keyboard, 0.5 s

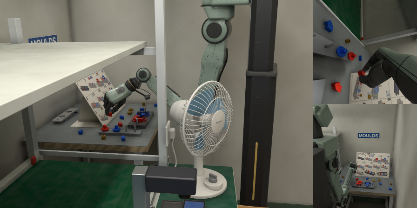R -254 480 1557, -45 80 39, -73 -9 -68, 4, tips 20 39 148, 21 70 150, 8 54 76, -13 52 68. Base. Camera 1371, -1 27 96, 100 3 0

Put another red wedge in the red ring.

> d106 f9 w54 q12 x4
